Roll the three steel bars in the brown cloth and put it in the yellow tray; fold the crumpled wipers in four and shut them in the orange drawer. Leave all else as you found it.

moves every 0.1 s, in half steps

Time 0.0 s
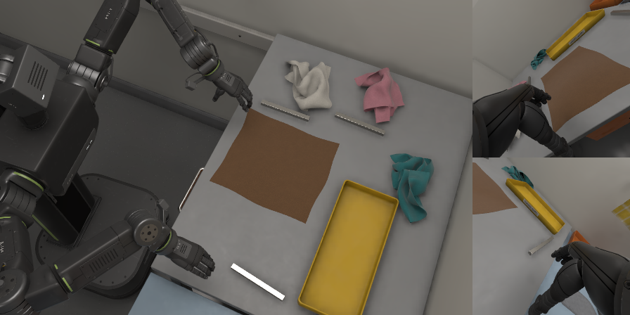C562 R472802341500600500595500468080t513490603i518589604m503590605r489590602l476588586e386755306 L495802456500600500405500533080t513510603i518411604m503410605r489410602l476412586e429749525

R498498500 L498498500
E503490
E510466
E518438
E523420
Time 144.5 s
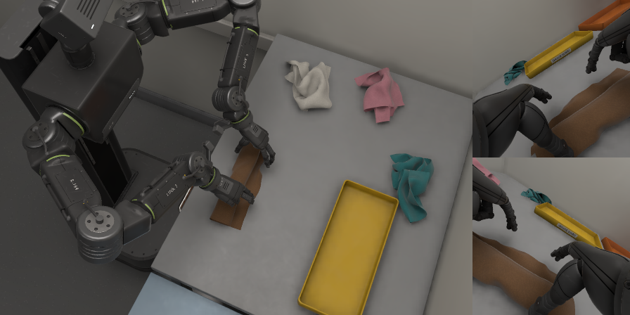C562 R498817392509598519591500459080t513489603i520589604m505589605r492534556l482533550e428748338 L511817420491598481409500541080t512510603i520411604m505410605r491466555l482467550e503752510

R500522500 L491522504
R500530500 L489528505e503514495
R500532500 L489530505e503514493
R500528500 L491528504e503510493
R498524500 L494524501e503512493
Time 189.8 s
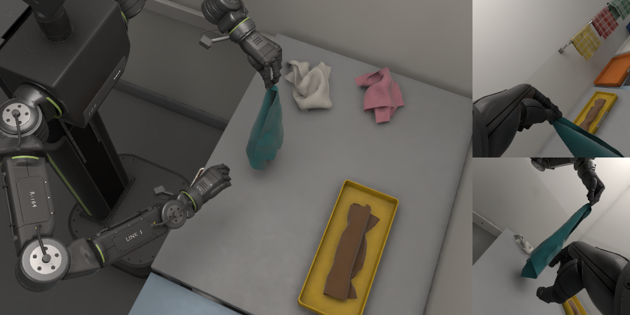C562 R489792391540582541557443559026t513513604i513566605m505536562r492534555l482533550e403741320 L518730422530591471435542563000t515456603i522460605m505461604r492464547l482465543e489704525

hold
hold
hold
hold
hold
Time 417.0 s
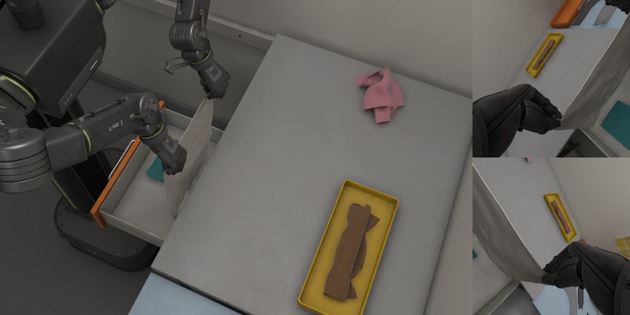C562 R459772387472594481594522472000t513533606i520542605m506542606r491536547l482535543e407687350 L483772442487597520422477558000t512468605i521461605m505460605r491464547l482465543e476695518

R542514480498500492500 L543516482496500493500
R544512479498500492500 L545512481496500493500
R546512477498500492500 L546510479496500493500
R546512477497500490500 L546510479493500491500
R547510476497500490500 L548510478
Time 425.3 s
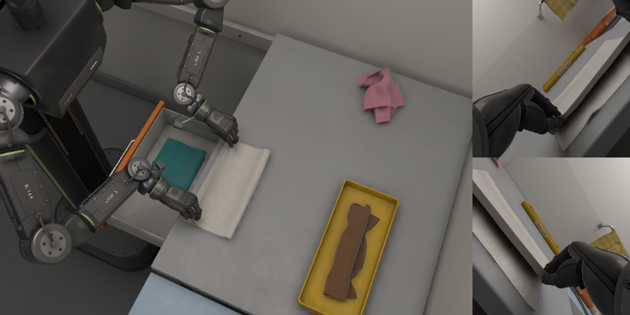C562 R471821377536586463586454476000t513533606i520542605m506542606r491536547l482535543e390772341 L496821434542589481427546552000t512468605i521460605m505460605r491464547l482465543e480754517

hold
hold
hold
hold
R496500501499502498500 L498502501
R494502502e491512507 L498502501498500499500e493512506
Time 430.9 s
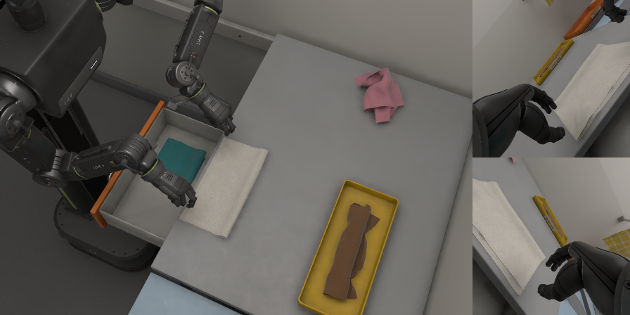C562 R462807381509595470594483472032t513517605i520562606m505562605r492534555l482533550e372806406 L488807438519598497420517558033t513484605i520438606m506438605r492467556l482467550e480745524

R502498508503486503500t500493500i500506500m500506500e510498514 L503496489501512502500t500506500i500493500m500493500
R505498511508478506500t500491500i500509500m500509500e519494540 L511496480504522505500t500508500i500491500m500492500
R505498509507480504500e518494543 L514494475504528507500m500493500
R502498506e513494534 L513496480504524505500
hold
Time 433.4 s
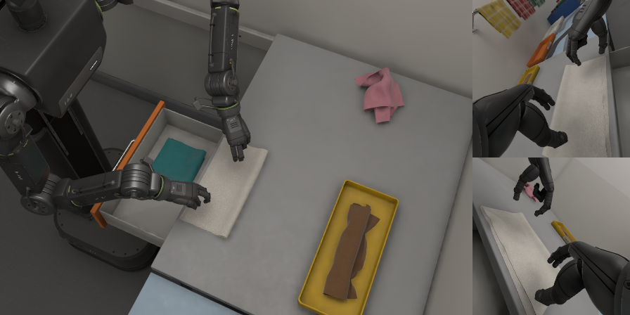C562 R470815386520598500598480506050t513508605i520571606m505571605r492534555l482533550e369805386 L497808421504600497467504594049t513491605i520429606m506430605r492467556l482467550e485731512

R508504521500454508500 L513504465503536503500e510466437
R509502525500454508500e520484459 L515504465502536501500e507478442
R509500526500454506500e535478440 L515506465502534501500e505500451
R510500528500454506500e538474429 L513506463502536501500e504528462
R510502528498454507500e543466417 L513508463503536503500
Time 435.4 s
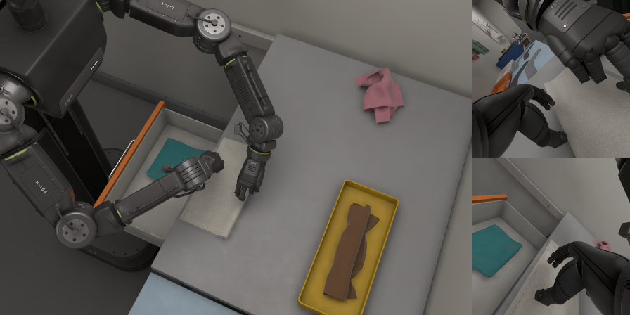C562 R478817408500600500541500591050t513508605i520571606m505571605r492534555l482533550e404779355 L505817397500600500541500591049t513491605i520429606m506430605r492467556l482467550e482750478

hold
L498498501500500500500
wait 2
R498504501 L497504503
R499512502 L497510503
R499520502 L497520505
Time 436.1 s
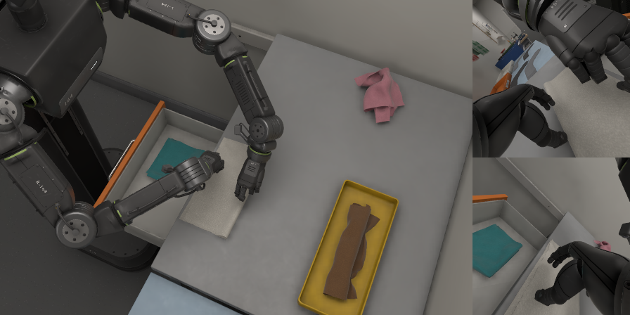C562 R478818408500600500541500591050t513508605i520571606m505571605r492534555l482533550e404780355 L505818397500600500541500591049t513491605i520429606m506430605r492467556l482467550e482750477

R497528503 L499526502
R497532503 L499532504
R497534503 L499532504
R497530503 L497528505
R499524502 L497522503
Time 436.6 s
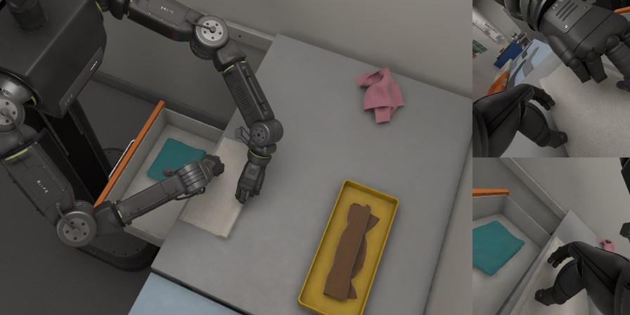C562 R478824409500600500541500591050t513508605i520571606m505571605r492534555l482533550e403781357 L506824397500600500541500591049t513491605i520429606m506430605r492467556l482467550e480754476

R499516502 L496516501
R498512501 L498512501
R498510501 L498510501
hold
R499504502 L499504502
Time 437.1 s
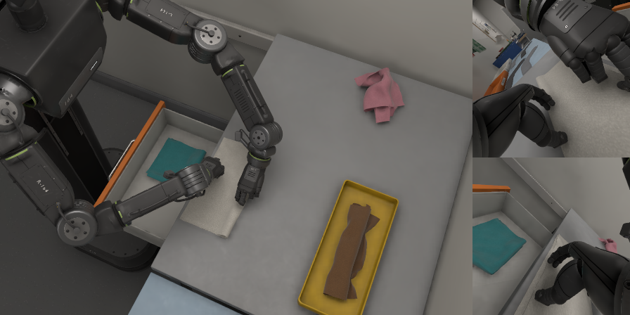C562 R478827409500600500541500591050t513508605i520571606m505571605r492534555l482533550e403782358 L506827397500600500541500591049t513491605i520429606m506430605r492467556l482467550e479756474

hold
hold
hold
Rt500506500i500495500m500495500 Lt500494500i500504500m500505500
hold
Li500505500
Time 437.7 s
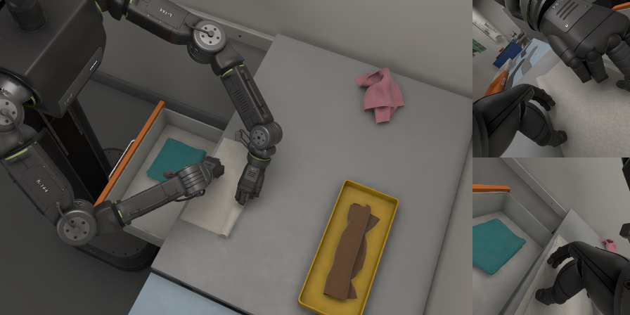C562 R478827409500600500541500591045t512510605i520568606m505567605r492534555l482533550e403782358 L506827397500600500541500591044t513489605i520431606m506432605r492467556l482467550e479756474

Rt500505500i500495500m500495500 Lt500496500i500505500m500505500
Ri500495500m500495500 Lt500496500i500505500m500505500
Rt500504500i500495500 Li500505500m500505500
Rt500504500i500494500m500495500 Lt499496500i500506500m500505500
Rt500505500i500494500m500495500 Lt499496500i500506500m500505500
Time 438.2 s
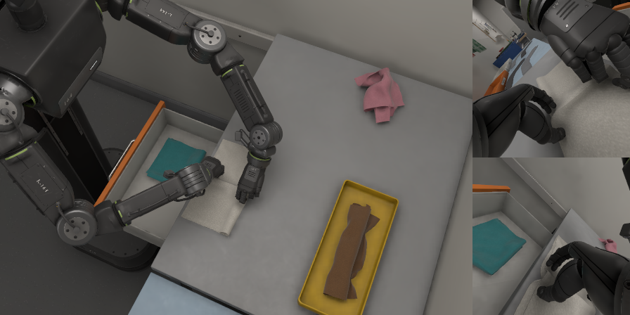C562 R478827409500600500541500591035t512514605i520562606m505562605r492534555l482533550e403782358 L506827397500600500541500591034t513485605i520437606m506439605r492467556l482467550e479756474

Ri500494500 Lt500496500i500506500m500505500
Rt500505500i500494500m500495500 Lt500495500i500506500m500505500
Rt500505500i500494500m500495500 Lt500495500i500506500m500505500
Rt500506500i500494500 Lt500495500i500507500m500505500
Rt500506500i500494500m500495500 Lt500494500i500507500m500505500
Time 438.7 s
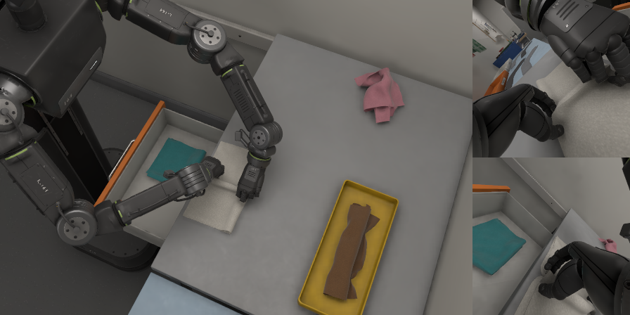C562 R478827409500600500541500591022t512519605i520554606m505555605r492534555l482533550e403782358 L506827397500600500541500591021t513480605i520445606m506446605r492467556l482467550e479756474

Rt501506499i500494499m500495500 Lt499494500i500507500m500505500
Rt501506499i500494499 Lt499494500i500507500m500505500
Rt501506500i500494500m500495500 Lt499494499i500508499m500505500
Rm500496500 Lt499493499i499508499m500506500
Rt500505500i500495500m500496500 Lt500493500i499509499m500506500
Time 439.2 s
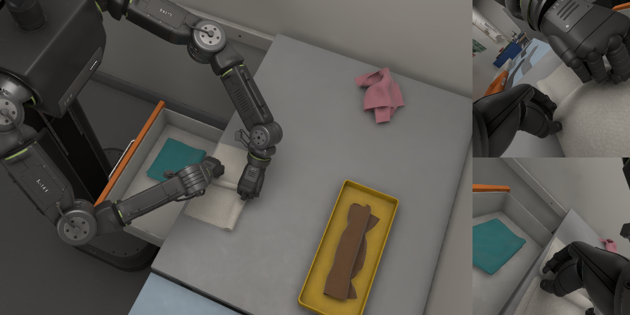C562 R478827409500600500541500591009t512525605i520546606m505548605r492534555l482533550e403782358 L506827397500600500541500591007t512473605i521453606m506454606r492467556l482467550e479756474

Rt500507500i500494499m500495500 Lt500494500m500506500
Rt500508499i500494498m500495500 Lt501493500i499502499m500506500
Rt500508499i500495498m500495500 Lt501495499i499504499m499502499
Rt501503499m500494500 Lt501490497i498506498m499505497r500500499
Rt501503499m500496500 Lt502485495i498509497m499507496r500500497l500500498
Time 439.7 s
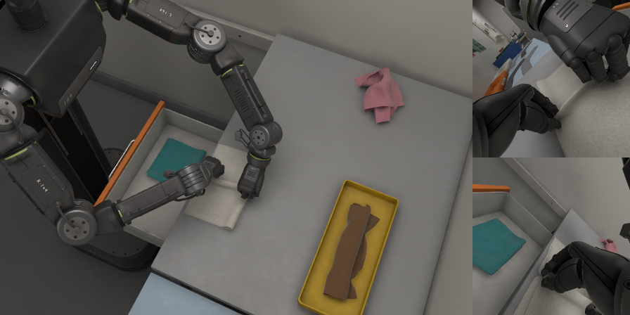C562 R478827409500600500541500591001t511528606i521540605m506543606r492534555l482533550e403782358 L506826397500600500541500591001t512470606i521456606m506457606r492467556l482467550e479756474

Rt502509497i498500500m500498498 Lt502484495i497509497m499508496l501500498
R498504499501500502500t502515496i498498499m499497497r500500498l500500498
Rt502517495i498496499m499496497l501500498 Lr500500498l501500498
Rr500500498 Lr500500498
Rr500500498l501501498 Lr500500498l500500498
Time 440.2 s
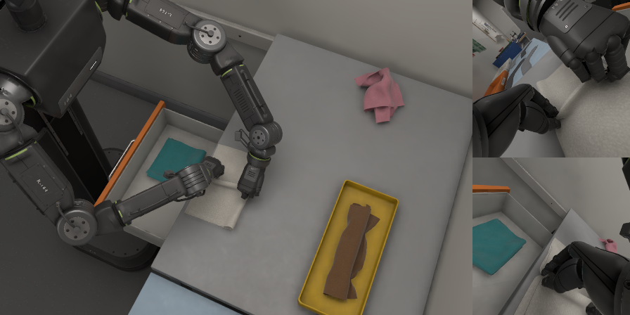C562 R478827409500600500541500591000t511529605i520541605m505543605r492534553l482533548e403782358 L506827397500600500541500591000t512470605i519458605m506457606r492467552l483467547e479756474

Rr500500498l501500498 Lr500500498l500500498
Rt503516495r500500498 Lr500500498
Rr500500498l500500498 Lr500500498l500500498
Rm500494497r500500498l500500498 Lr500499498
Rr500500498 Ll500499499
Rr500500498l500500498 Ll500499499
Ri498495498r500501498 Lr500499499
Rl500501499 Ll500499499
hold
Rr500501499 Lr499499499
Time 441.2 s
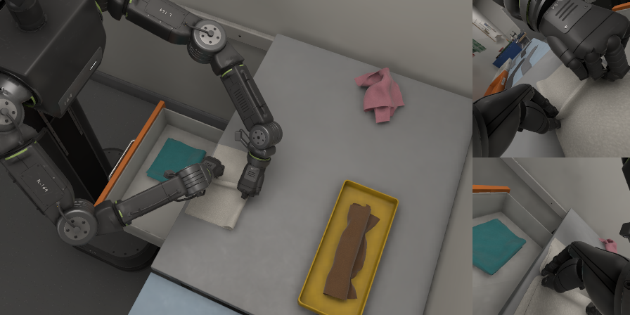C562 R478827409500600500541500591000t511529605i520541605m506543605r492535548l482533544e403782358 L506827397500600500541500591000t512470605i519458605m506457606r492465548l482466543e479756474

R498502501l500501499 L498500501
R498498501i498495498m499494498 L498496501
R498494501r499501499 L499492502r500499500
R498488501t502515495 L499486502
R496482501 L499482502
R496476501 L497476503
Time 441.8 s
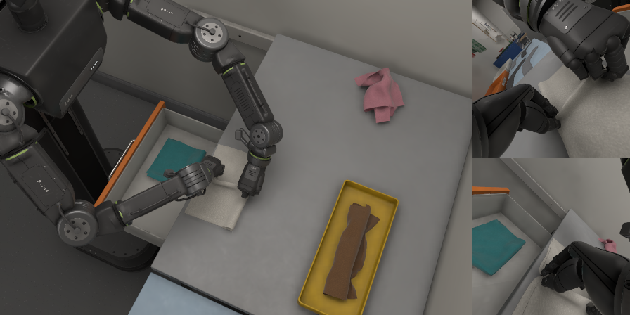C562 R478825409500600500541500591000t512530605i520541605m506543605r491536547l482535543e403782357 L506825397500600500541500591000t512470606i519459605m506457606r492464547l482465543e479755475

R496474501 L496472501
R498472501 L496470501
R498468501 L498468501
R498470501 L499470502
R498474501 L499474502
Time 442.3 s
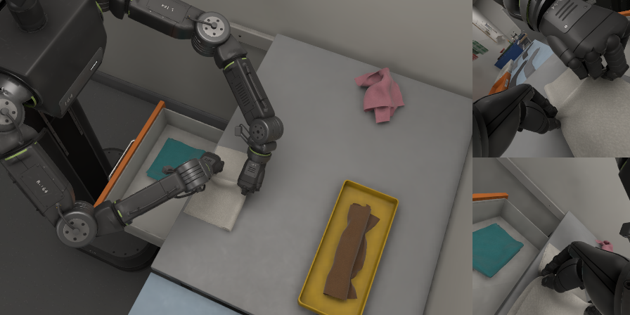C562 R478819409500600500541500591000t512530605i520541605m506543605r491536547l482535543e404780356 L506819397500600500541500591000t512470606i519459605m506457606r492464547l482465543e481752477

R498482501 L498480501
L496488501e501490498
R498494501
hold
hold
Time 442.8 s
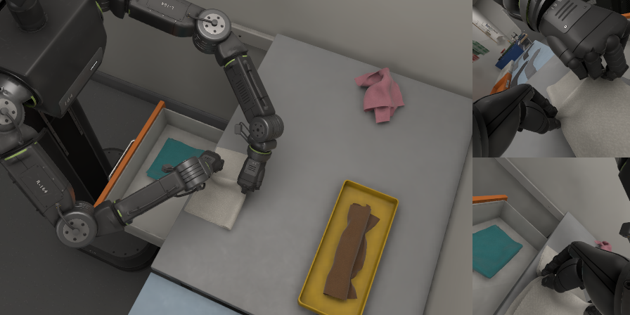C562 R478818409500600500541500591000t512530605i520541605m506543605r491536547l482535543e404780356 L506818397500600500541500591000t512470606i519459605m506457606r492464547l482465543e482750478

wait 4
L499498502
hold
hold
R498486501e507484490 L496484501
R498468501e513472480 L496468501
R498442501e519456472 L496442499
R497422503e522446467 L496424499
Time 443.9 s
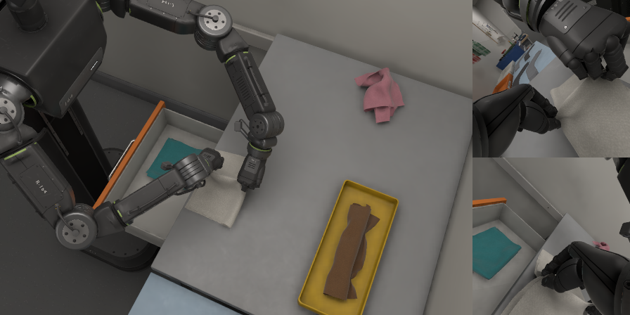C562 R478813409500600500541500591000t512530605i520541605m506543605r491536547l482535543e405776353 L506813397500600500541500591000t512470606i519459605m506457606r492464547l482465543e483748479

R497410503e524438466 L496410499
R494404502e525430464 L495404497
R492406500e522430467 L493406498
R485414498e515428465 L484412496
R468430496e496444464 L467430495
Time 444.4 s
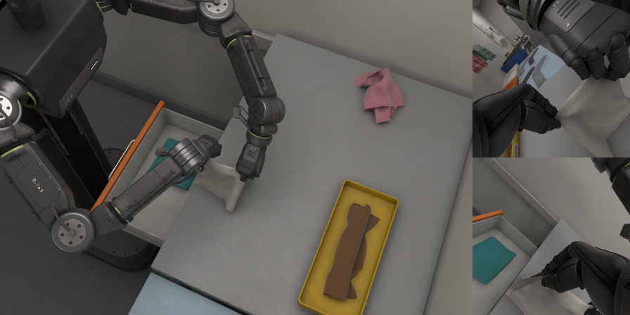C562 R477795409500600500541500591000t512530605i520541605m506543605r491536547l482535543e409763346 L504795397500600500541500591000t512470606i519459605m506457606r492464547l482465543e485738482

R448450494 L448450492
R427472491 L428470489
R414486489 L413486487
R405494485 L405494487e502478506
R403498486 L403498486e500476500
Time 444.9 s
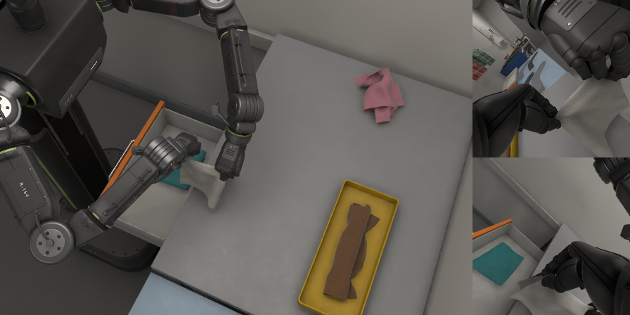C562 R463790406500600500541500591000t512530605i520541605m506543605r491536547l482535543e401759338 L490790394500600500541500591000t512470606i519459605m506457606r492464547l482465543e486732485

R403500486 L401498486
R403500486 L401498486
R403500486 L401498486
R401500486 L401498486
R401498486 L401498486e494474471
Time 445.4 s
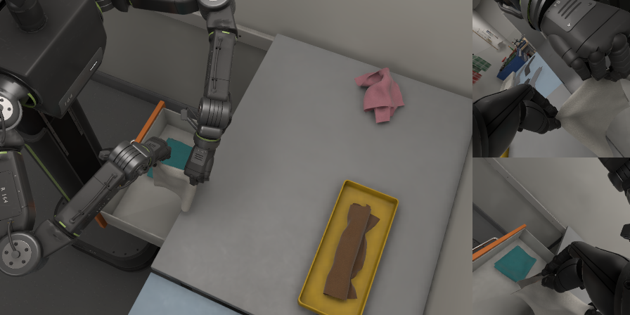C562 R444790403500600500541500591000t512530605i520541605m506543605r491536547l482535543e385757331 L471790391500600500541500591000t512470606i519459605m506457606r492464547l482465543e486727483

R403500486e413480477 L403500487e491468467
R406506484 L407506486e489472461
R415518484 L413516485e488482456
R424534482 L424534482e486496450
R434552479 L434552479e486512448
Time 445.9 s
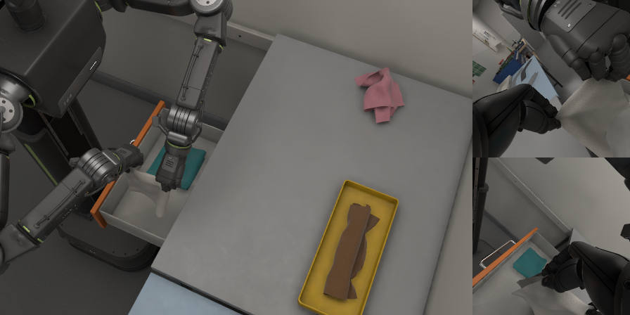C562 R427793400500600500541500591000t512530605i520541605m506543605r491536547l482535543e367753327 L454793387500600500541499591000t512470606i519459605m506457606r492464547l482465543e484722475

R444566476 L442566477e482522443
R449574475 L448574477e483542447
R451578474 L452576476
R451576474 L454574475498500501500
R457566479 L457566481e485562467
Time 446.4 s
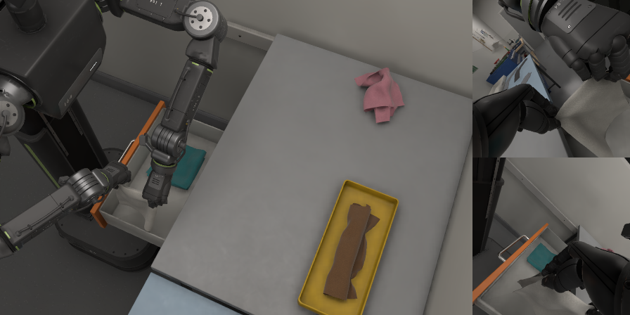C562 R417808394500600501541500591000t512530605i520541605m506543605r491536547l482535543e354750327 L444808382500600501541499591000t512470606i519459605m506457606r492464547l482465543e480729465

R467552484 L467552484e488560480
R479532491 L479532491e494546493
L489516497e495530495
hold
hold
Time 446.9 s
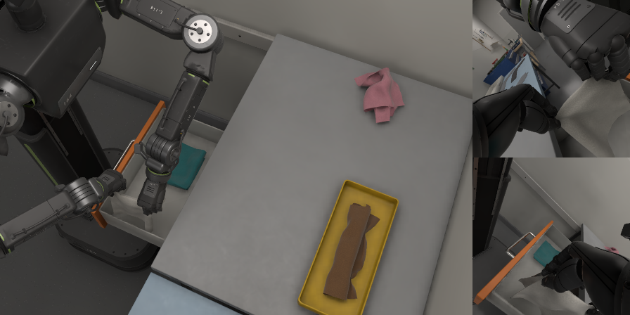C562 R414813392500600500541500591000t512530605i520541605m506543605r491536547l482535543e350748328 L441813380500600500541500591000t512470606i519459605m506457606r492464547l482465543e479737462

hold
hold
hold
hold
R501498504 L501498504
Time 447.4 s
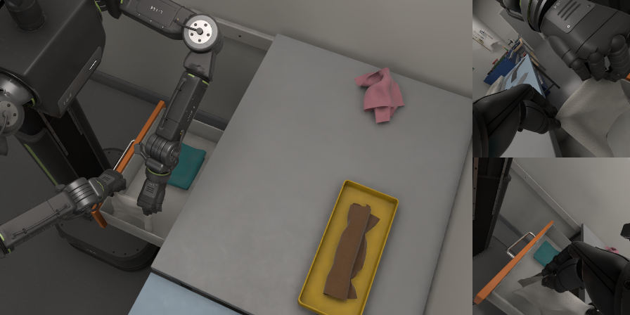C562 R414813392500600500541500591000t512530605i520541605m506543605r491536547l482535543e351748328 L441813380500600500541500591000t512470606i519459605m506457606r492464547l482465543e478737462

R502498506
hold
hold
hold
hold
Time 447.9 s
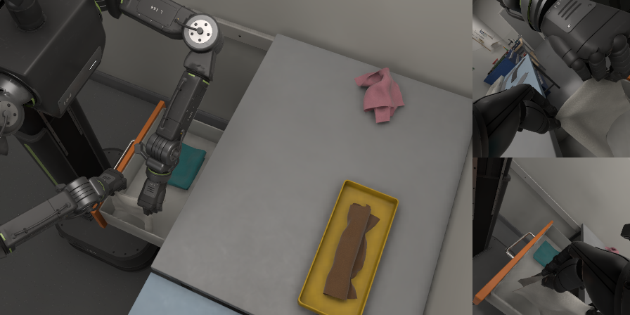C562 R414813393500600500541500591000t512530605i520541605m506543605r491536547l482535543e351748328 L441813380500600500541500591000t512470606i519459605m506457606r492464547l482465543e479737462

hold
hold
hold
hold
hold
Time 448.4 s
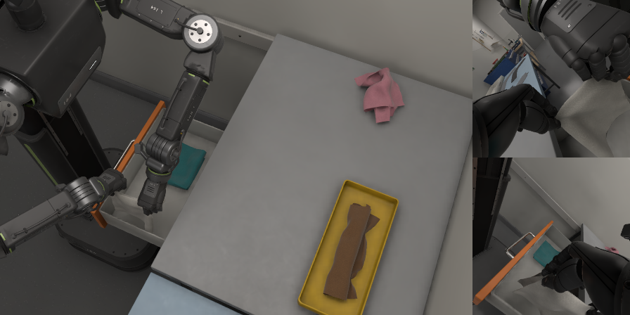C562 R414813393500600500541500591000t512530605i520541605m506543605r491536547l482535543e351748328 L441813380500600500541500591000t512470606i519459605m506457606r492464547l482465543e479737462

hold
hold
hold
hold
R498508501496500501500 L498506501496500501500
R497516497492500502500 L498516499492500502500
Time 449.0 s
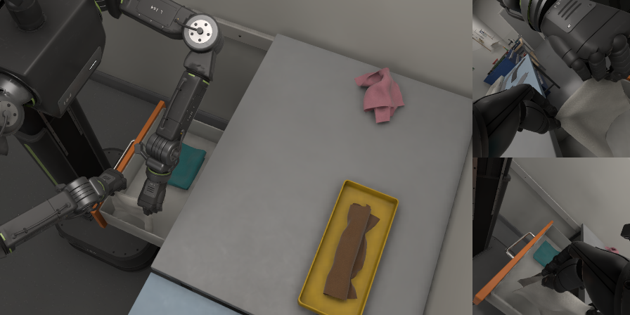C562 R414814393500600500541500591000t512530605i520541605m506543605r491536547l482535543e351748328 L441813380500600500541500591000t512470606i519459605m506457606r492464547l482465543e479737462

R494532493487500506500 L495532495487500506500
R493544490481500507500 L493544491483500507500
R493554490478500510500 L493554490480500510500
R493556491476500511500 L495558489478500510500
R498556501478500510500 L498558501476500511500
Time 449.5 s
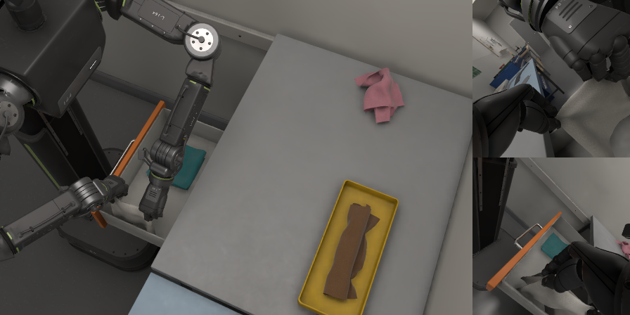C562 R413822390494599489541513590000t512530605i520541605m506542605r491536547l482535543e354753329 L440822378495599489541512590000t512470606i519459605m506458606r492464547l482465543e478747464

R503554512477500508500 L503556512477500508500
R510546528483500507500 L510548528481500507500
R515538539488500503500 L515538539
R518528549 L520528549
R521522554 L521524554
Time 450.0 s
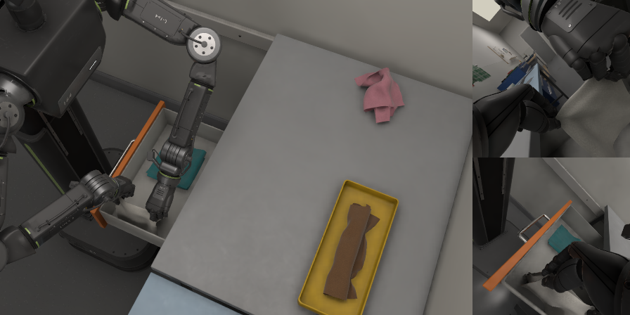C562 R415831394490597479540524589000t512530605i520541605m506542605r491536547l482535543e361764332 L442831382490597478540524588000t512470606i519459605m506458606r492464547l482465543e478754470

R522518558 L522520556
R522518556 L522518556
R520514549 L520514549
R515512539 L515510539
L507506527
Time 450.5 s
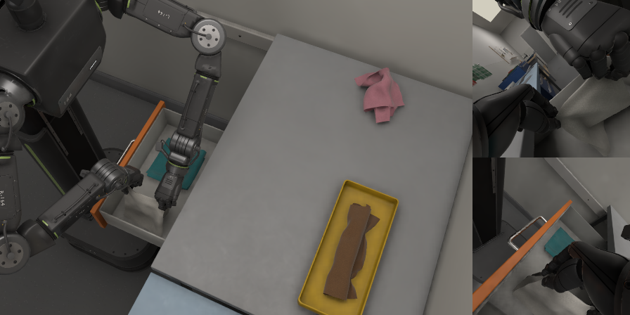C562 R419835404490597478540524589000t511530605i520541605m506542605r491536547l482535543e368773338 L447835391490597478540524588000t512470606i519458605m506458606r492464547l482465543e480752476

hold
L498500507500500500500
hold
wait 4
L496500501
hold
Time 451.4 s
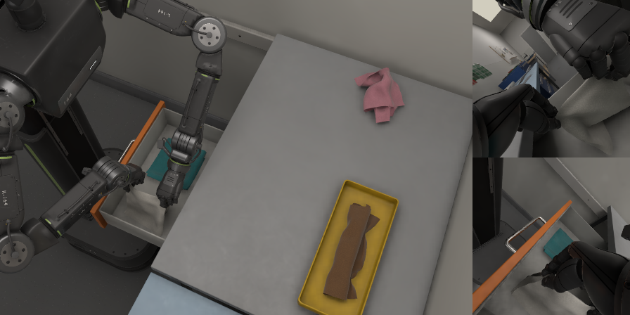C562 R420835405490597478540524589000t511530605i520541605m506542605r491536547l482535543e369774339 L447835393490597478540524588000t512470606i519458605m506458606r492464547l482465543e481752477

hold
hold
R501498510 L501496510
R506498521 L506496521
R512496536502500499500 L512494536502500499500
R520494549 L518492549504500499500
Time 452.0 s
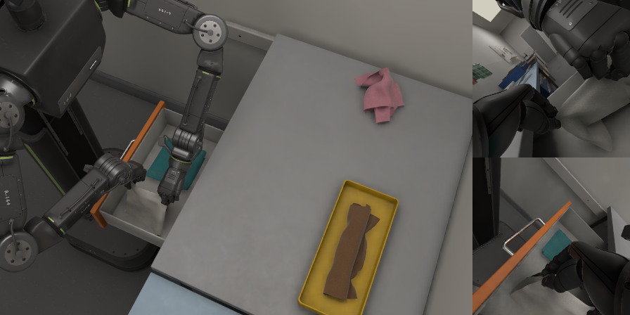C562 R421835408490597479540523589000t511530605i520541605m506542605r491536547l482535543e370776340 L449835396490597479540524588000t512470606i519458605m506458606r492464547l482465543e481751478

R524492556504500499500 L522490558
R525490560504500499500 L523490562503500497500
R525492561505500496500 L525492561505500496500
R523492562505500496500 L523494562
R523494562507500496500 L523494562508500498500
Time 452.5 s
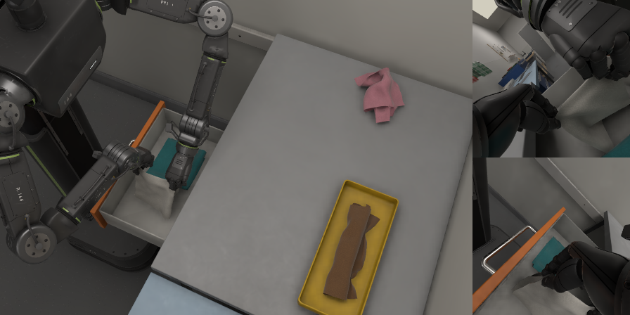C562 R426834420491598482540520589000t511530605i520541605m506542605r491536547l482535543e377782346 L454834407492598481540521589000t512470606i519458605m506458606r492464547l482465543e484745486

R523496562507500496500 L523496562508500498500
R525496561507500496500 L523496562508500498500
R525496561507500496500 L523496562508500498500
R525498561507500496500 L523496562507500496500
R523498560507500496500 L525496560507500496500
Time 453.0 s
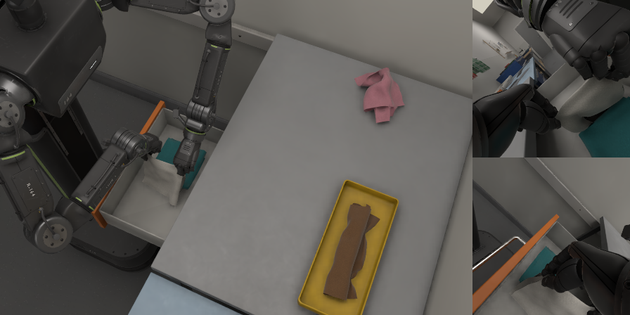C562 R431833431493599486540515590000t511530605i520541605m506542605r491536547l482535543e384788354 L459833419494599486540516590000t512470606i519458605m506458606r492464547l482465543e486737490

R520498550 L520498550507500496500
R515496539505500496500 L515498539
R509498525 L507498525
hold
L499498504
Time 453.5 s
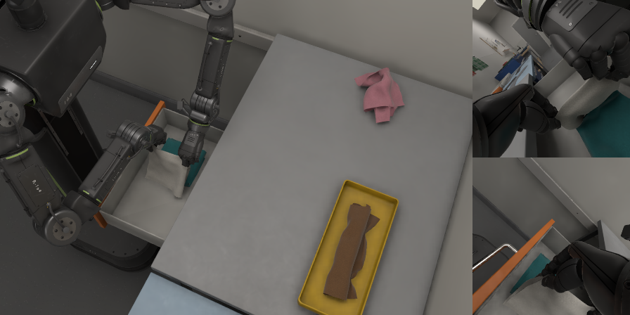C562 R434833438495599489541512591000t511530605i520541605m506542605r491536547l482535543e388790359 L462833425495599488541513590000t512470606i519459605m506458606r492464547l482465543e487733493

hold
L498500501502500499500
hold
hold
R495490497502500499500 L497490497502500499500
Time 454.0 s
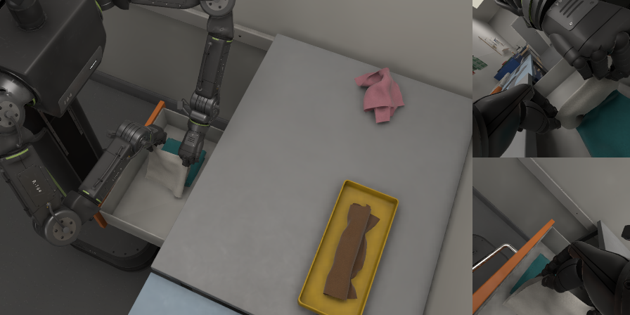C562 R434833438495599489541512591000t511530605i520541605m506542605r491536547l482535543e388790359 L462833425495599489541512591000t512470606i519458605m506458606r492464547l482465543e487733492

R493480491504500499500 L493480491504500499500
R489464484506500498500 L491464484506500498500
R488454478508500498500 L488452478507500496500
R484448473509500495500 L486446473509500495500
R483450467509500495500 L485450467509500495500
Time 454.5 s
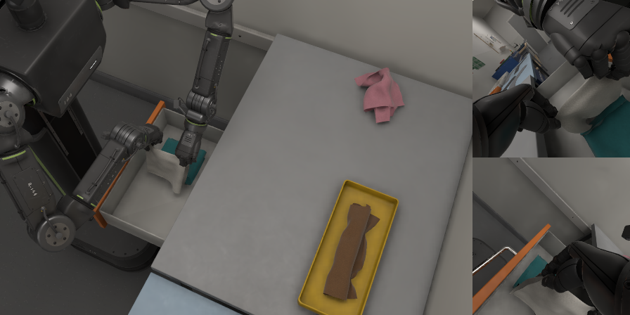C562 R433827435496600493541508591000t511530605i520541605m506542605r491536547l482535543e386788355 L461827422497600493541508591000t512470606i519458605m506458606r492464547l482465543e487728492

R479460460507500496500 L481460460507500496500
R475472453506500498500 L476472451506500498500
R473482447506500498500 L474480445506500498500e493498454
R472486443506500498500e454460446 L473484441e493498444
R469488442 L473486439505500496500e492506450
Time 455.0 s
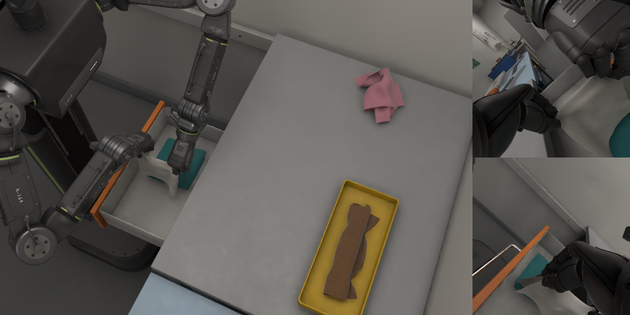C562 R429821426499600498541503591000t511530605i520541605m506543605r491536547l482535543e378783346 L457821413498600498541503591000t512470606i519458605m506458606r492464547l482465543e486726485

R471488442504500499500 L473486441e492518455
R474492451504500499500 L476490451503500497500e495524468
R479494462 L481494462e496522476
R488494478 L487494477e495512483
R493498490 Le498508492
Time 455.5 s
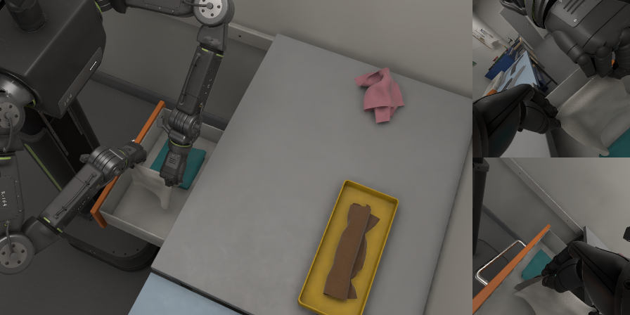C562 R424819417500600500541500591000t511530605i520541605m506542605r491536547l482535543e370774338 L453819404500600500541500591000t512470606i519458605m506458606r492464547l482465543e485729479

hold
hold
hold
hold
hold
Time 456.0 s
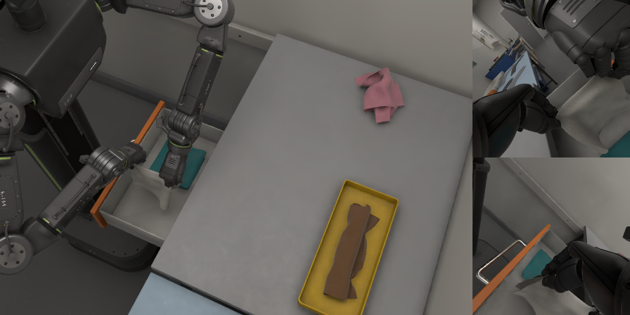C562 R424819416500600500541500591000t511530605i520541605m506543605r491536547l482535543e369774337 L453819403500600500541500591000t512470606i519458605m506458606r492464547l482465543e485730478

hold
hold
hold
hold
hold
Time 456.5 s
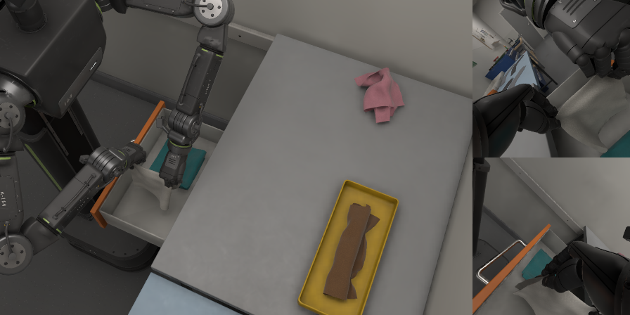C562 R424819416500600500541500591000t511530605i520541605m506543605r491536547l482535543e369774337 L453819403500600500541500591000t512470606i519458605m506458606r492464547l482465543e485730478

hold
hold
hold
hold
hold
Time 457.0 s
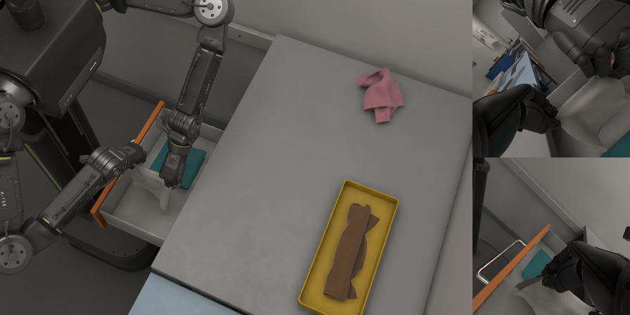C562 R424819416500600500541500591000t511530605i520541605m506543605r491536547l482535543e369774337 L453819403500600500541500591000t512470606i519458605m506458606r492464547l482465543e485730478

hold
hold
hold
hold
hold
